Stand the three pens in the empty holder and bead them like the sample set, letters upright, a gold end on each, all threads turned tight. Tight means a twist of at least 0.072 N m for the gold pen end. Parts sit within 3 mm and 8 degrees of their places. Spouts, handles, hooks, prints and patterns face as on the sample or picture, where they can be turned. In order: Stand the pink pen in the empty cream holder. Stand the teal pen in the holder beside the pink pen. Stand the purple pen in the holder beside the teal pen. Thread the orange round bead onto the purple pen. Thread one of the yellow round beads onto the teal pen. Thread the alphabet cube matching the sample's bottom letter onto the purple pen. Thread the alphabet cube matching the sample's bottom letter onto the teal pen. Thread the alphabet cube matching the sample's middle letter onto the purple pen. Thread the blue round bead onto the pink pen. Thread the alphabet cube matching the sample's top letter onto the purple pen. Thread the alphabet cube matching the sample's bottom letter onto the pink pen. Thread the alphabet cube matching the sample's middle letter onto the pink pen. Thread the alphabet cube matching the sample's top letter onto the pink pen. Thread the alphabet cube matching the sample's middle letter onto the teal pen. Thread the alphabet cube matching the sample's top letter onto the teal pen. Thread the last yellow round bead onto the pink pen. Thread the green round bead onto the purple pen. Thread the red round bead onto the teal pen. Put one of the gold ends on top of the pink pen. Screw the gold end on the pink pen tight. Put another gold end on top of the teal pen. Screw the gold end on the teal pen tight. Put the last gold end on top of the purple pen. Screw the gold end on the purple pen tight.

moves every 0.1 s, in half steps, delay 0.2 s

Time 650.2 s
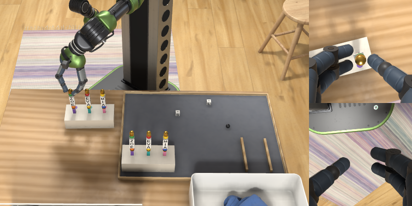C547 R428865716499600500438500421027t500477645i512522647m488522647e426729728 L433779532489591460403500526019t500518646i512482647m488483647e497725626

L498500502500470500500
hold
hold
hold
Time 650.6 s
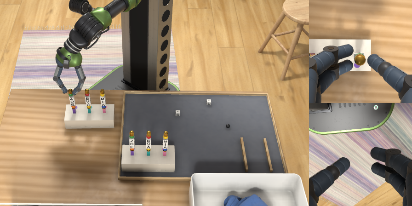C547 R428865716499600500438500421027t500477645i512522647m488522647e426729728 L433779533499591458400500503019t500518646i512482647m488483647e497726629

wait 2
L500502502
Lt500495500i500504500m500504500
L498504502t500494500i500505500m500505500
L500502502t500494500i500505500m500505500
Lt500494500i500505500m500505500
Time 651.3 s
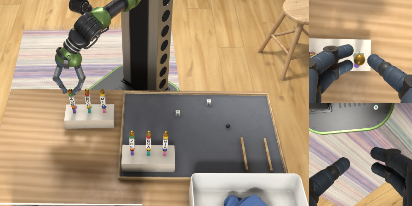C547 R428865716499600500438500421027t500477645i512522647m488522647e426729728 L433779533499591458400500503017t500517646i512483647m488484647e496726629

Lt500499500i500505500m500501500
Li500505500
Lt500494497i500503498m500505498
Lt500485493i500508496m500511496
